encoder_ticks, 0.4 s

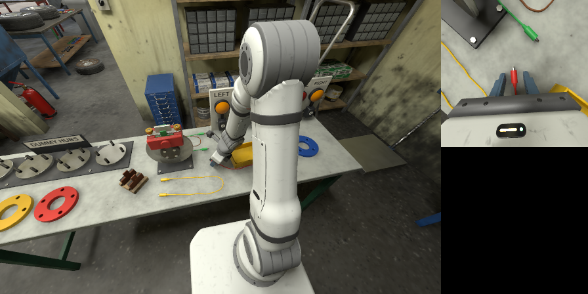R joints -2 22 138 74 17 -117, 464 79 15, 25 29 -92, 75 -66 0, 38. Torso joints 426. Base. Head -10 49. Camera 0 136 654, 65 -12 -75, -18 -98 0
2021,2293,3615,2887,2240,712,38,426,0,0,2048,1930,2605

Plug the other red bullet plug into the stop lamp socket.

2021,2293,3615,2887,2240,712,0,425,0,0,2048,1930,2605
